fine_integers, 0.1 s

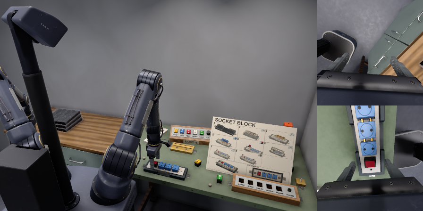R 401 -246 50, 0 0 -100, -99 12 0, 78. L 331 471 180, 0 0 -100, 92 40 0, 110. Base. Camera -561 -511 877, 88 21 -43, 22 -97 -3
40064,-24576,4960,20831,-23472,59,7799,33138,47140,18002,17261,26246,-77,11000,0,0,0

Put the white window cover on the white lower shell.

43111,-23934,7057,22347,-22254,530,7799,33132,47160,17974,17261,26247,-73,11000,0,1,0
